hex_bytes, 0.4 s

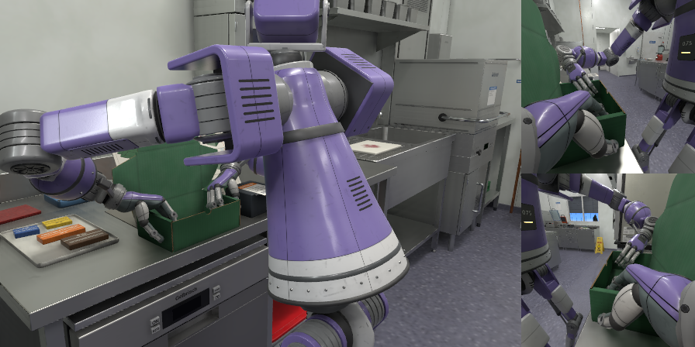R -81 405 1099, 30 82 -48, -71 -14 -69, 25, tips 15 26 125, 21 67 125, 4 67 125, -13 67 121. L -227 403 937, 52 81 -27, -66 18 -73, 25, tips 15 -27 124, 21 -67 126, 4 -67 126, -12 -67 122. Base. Camera 1344, 0 26 97, 100 -1 0

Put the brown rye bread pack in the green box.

9AC8456388087D57FEA428017BE7F88008498007FF85080180084B801A247794AD95A67A670A4B7FF8457FE8067B78007FF7BA8008007AD801800800800
